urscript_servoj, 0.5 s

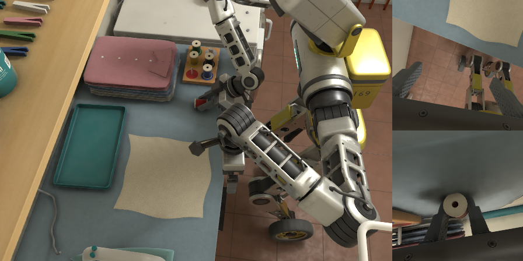R joints 109 -1 -128 129 -134 86 -35, 379 -27 19, 75 -4 -66, 6 100 0, 29. L joints -19 109 46 121 119 -101 45, 312 315 220, 0 0 -100, 0 -100 0, 110. Torso joints 362. Base. Camera 379 742 1089, 2 -52 -85, -100 0 -2
servoj([1.8950, -0.0125, -2.2342, 2.2495, -2.3451, 1.4973, -0.6159]) # right
rq_move(187) # right
servoj([-0.3367, 1.8976, 0.7953, 2.1199, 2.0706, -1.7605, 0.7801]) # left
rq_move(0) # left
set_torso([0.362])
set_base([0.000, 0.000, 0.0000])

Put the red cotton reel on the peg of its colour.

servoj([2.0030, 0.0648, -2.0938, 2.2521, -2.1003, 1.4787, -0.7471]) # right
rq_move(200) # right
set_base([0.000, 0.000, 0.0003])
